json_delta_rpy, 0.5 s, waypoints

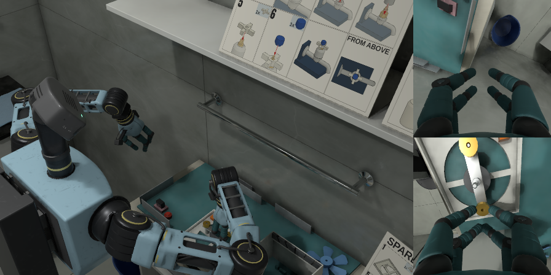R 420 -213 75, 0 -8 -100, 99 -16 1, 18, tips 19 -16 131, 19 18 131, -19 6 131, -19 -6 130. L 446 234 179, 33 0 -94, -36 93 -13, 20, tips 18 18 131, 19 -18 131, -19 -17 131, -19 18 131. Camera -334 -983 1264, 53 60 -60, 72 -69 -5

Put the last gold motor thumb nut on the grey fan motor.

{"right": {"position": {"x": -0.3, "y": 0.0, "z": -11.0}, "grip": 0.03, "thumb": {"thumb_x": 0.0, "thumb_y": 8.6, "thumb_z": -3.3}, "index": {"index_x": 0.0, "index_y": -16.6, "index_z": -6.0}, "middle": {"middle_x": 0.0, "middle_y": -12.0, "middle_z": -5.9}, "ring": {"ring_x": 0.0, "ring_y": 10.9, "ring_z": -5.6}}, "left": {"thumb": {"thumb_x": 0.5, "thumb_y": 0.5, "thumb_z": -0.2}, "index": {"index_x": 0.0, "index_y": -0.4, "index_z": 0.6}, "middle": {"middle_x": 0.0, "middle_y": 0.2, "middle_z": 0.0}, "ring": {"ring_x": 0.0, "ring_y": 0.2, "ring_z": 0.3}}}
